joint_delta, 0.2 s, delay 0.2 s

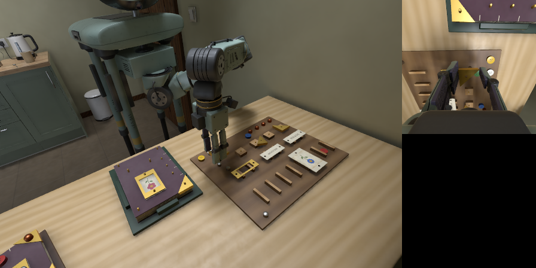R joints -46 114 74 104 -118 -99 33, 661 -92 943, 0 1 -100, -99 10 0, 45. Torso joints 543. Base. Camera 1003 -375 1324, -66 48 -58, 64 76 -10

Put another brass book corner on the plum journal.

R701502536429515505384497 T501 B500500500
